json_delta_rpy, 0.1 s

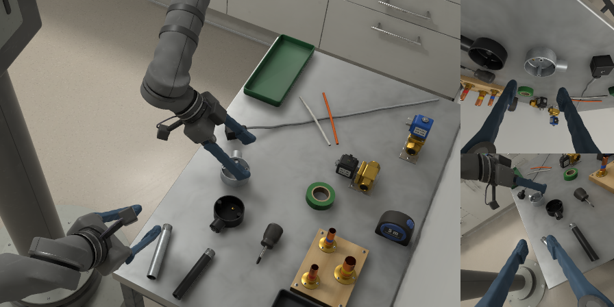R 499 -209 126, 18 76 -62, 88 -40 -24, 38. L 617 47 75, 64 12 -76, -19 98 0, 81. Camera 814 -728 1118, -17 58 -79, 94 33 4

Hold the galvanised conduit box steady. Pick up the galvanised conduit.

{"right": {"position": {"x": 3.0, "y": -1.5, "z": -4.7}, "rotation": {"roll": 0.4, "pitch": -0.9, "yaw": 2.5}}, "left": {"position": {"x": -0.6, "y": -0.2, "z": -0.2}, "rotation": {"roll": 0.5, "pitch": -0.6, "yaw": 4.1}}}
